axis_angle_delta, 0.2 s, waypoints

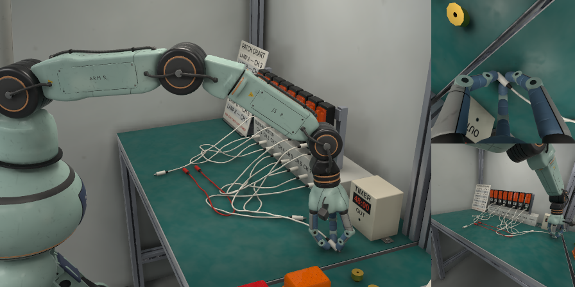R 597 -356 18, 7 -17 -98, -34 92 -18, 15, tips 0 -19 146, 11 7 148, -13 7 147. Base. Camera 23 -1136 681, 32 86 -40, 94 -35 -2

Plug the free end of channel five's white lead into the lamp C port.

position: 0.0 0.0 -0.4; rotation: 0.77 0.62 0.12 0.4; gripper: 0.0; thumb: 0.0 0.4 -0.1; index: -0.6 -0.4 -0.4; middle: 0.6 -0.4 -0.4
